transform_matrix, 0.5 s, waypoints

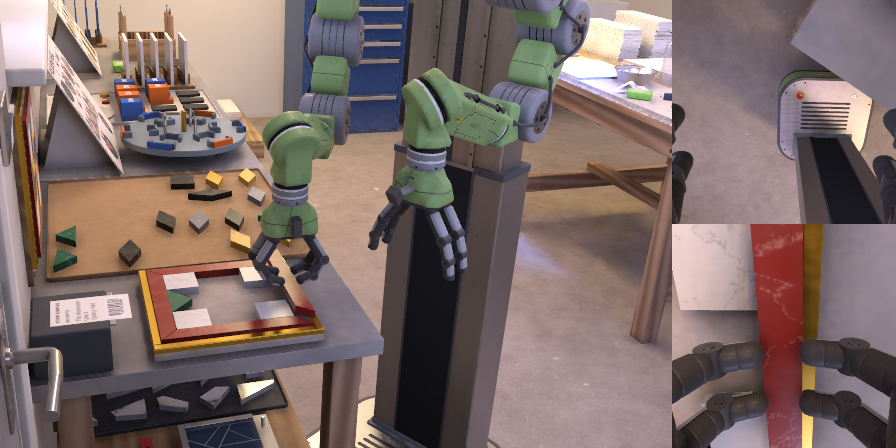R 418 7 45, 0 0 -100, -86 52 0, 20, tips 18 -19 130, 18 17 130, -18 17 130, -18 -18 131. L 330 206 137, 0 0 -100, 0 -100 0, 126, tips 18 74 147, 18 -74 147, -18 -74 147, -18 74 147. Base. Camera 1304 841 682, -71 -59 -40, -65 76 5
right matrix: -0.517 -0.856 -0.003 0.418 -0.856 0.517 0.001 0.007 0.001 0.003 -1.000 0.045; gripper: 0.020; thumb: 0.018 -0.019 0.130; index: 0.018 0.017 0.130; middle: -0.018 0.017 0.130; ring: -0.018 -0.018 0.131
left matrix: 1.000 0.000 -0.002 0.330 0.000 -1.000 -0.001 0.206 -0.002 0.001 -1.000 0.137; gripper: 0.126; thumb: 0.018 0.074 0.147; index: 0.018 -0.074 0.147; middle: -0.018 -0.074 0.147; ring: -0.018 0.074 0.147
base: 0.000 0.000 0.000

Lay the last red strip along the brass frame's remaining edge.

right matrix: -0.531 -0.847 -0.001 0.418 -0.847 0.531 0.002 0.008 -0.001 0.002 -1.000 0.035; gripper: 0.005; thumb: 0.018 -0.012 0.126; index: 0.018 0.006 0.125; middle: -0.018 0.006 0.124; ring: -0.018 -0.005 0.124
left matrix: 1.000 0.000 -0.003 0.330 0.000 -1.000 -0.001 0.206 -0.003 0.001 -1.000 0.137
